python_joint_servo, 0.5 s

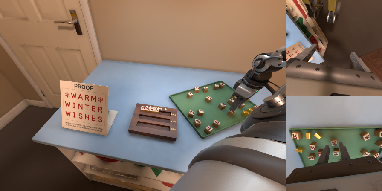R joints 29 122 -79 103 -63 43 156, 159 -595 62, 1 0 -100, 6 100 0, 32. L joints -21 132 46 132 -49 76 -118, 283 189 277, 0 0 -100, 0 100 0, 110. Torso joints 355. Base. Head -37 43. Camera 106 -50 473, 58 -44 -68, -61 -79 0
right.servo_j([0.513, 2.128, -1.387, 1.796, -1.104, 0.756, 2.717])
right.gripper.move(0.032)
left.servo_j([-0.362, 2.310, 0.809, 2.312, -0.853, 1.331, -2.059])
left.gripper.move(0.110)
torso.move(0.355)
base.move(0.000, 0.000, 0.000)
head.move(-0.653, 0.751)

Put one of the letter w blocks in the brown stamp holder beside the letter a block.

right.servo_j([0.508, 2.111, -1.395, 1.790, -1.113, 0.742, 2.708])
left.servo_j([-0.362, 2.311, 0.809, 2.312, -0.853, 1.331, -2.058])
